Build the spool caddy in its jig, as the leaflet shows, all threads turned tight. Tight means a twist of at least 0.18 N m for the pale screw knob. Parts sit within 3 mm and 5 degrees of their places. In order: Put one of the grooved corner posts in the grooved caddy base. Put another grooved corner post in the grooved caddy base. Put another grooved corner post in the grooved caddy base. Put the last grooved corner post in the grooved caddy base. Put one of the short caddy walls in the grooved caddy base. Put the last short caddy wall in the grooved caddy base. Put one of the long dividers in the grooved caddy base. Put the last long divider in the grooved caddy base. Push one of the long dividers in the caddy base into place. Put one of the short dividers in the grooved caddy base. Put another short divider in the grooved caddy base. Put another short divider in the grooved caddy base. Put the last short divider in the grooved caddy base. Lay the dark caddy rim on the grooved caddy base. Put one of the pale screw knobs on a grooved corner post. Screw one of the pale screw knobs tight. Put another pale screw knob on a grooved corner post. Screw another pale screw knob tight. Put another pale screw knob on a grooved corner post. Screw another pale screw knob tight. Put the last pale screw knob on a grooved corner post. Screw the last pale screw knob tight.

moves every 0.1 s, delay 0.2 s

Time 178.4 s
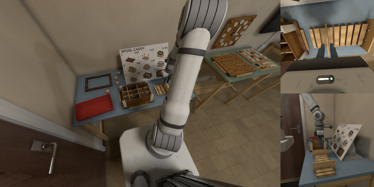C556 R552662384500600499597500525018e540530328

R500511500
R500518500
R500523500
R500523500
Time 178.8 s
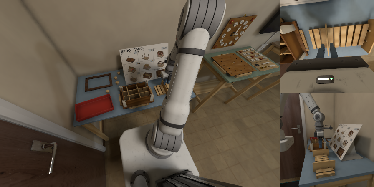C556 R552666384500600499597500525018e541532331

R500521499
R500514499
hold
R500501500
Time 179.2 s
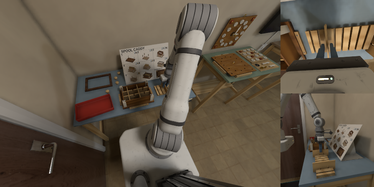C556 R552674384500600499597500525018e542536336

hold
R500500500500500500483
hold
hold
hold
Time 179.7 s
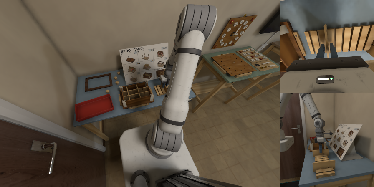C556 R552675384500600499597500525018e542537337

hold
hold
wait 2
R500491500
R500481500
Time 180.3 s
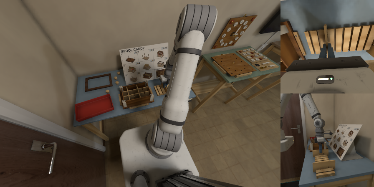C556 R552674384500600499597500525005e542537337

R500468500
R500461500
R497458499
R491462497
